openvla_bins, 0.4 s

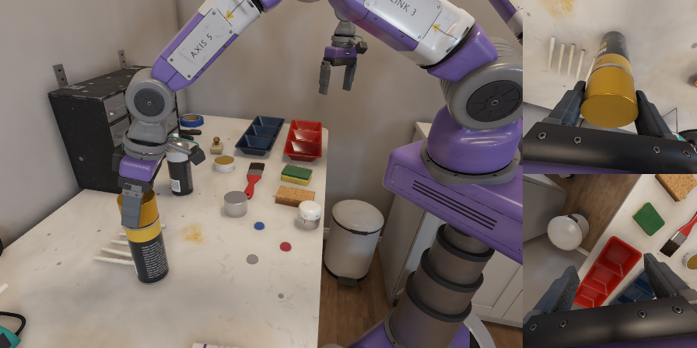R 236 -273 941, -3 86 51, -84 25 -48, 94. L -235 63 562, -30 83 47, 5 51 -86, 68. Camera 1267, 3 -86 -51

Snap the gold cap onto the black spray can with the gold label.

128 128 128 128 128 128 255 127 134 132 128 128 128 158
